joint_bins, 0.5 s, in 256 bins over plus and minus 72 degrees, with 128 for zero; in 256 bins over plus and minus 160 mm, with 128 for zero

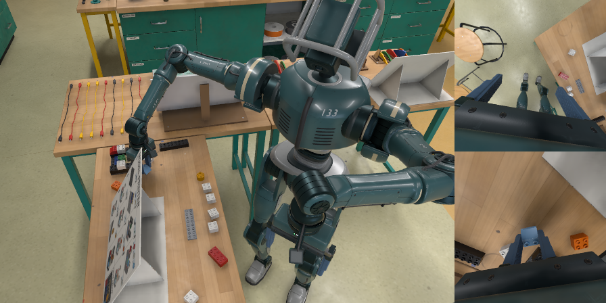R joints 50 93 -79 96 -92 60 -88, 316 -541 46, 0 0 -100, 100 3 0, 31. L joints 116 27 -101 73 -68 98 -135, 530 160 371, 0 0 -100, 0 -100 0, 110. Torso joints 490. Base. Camera 935 243 1044, -61 -39 -69, -55 84 1

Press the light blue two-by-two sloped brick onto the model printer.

127 137 130 130 134 129 156 1 128 128 128 128 128 128 128 255 128 128 128 128
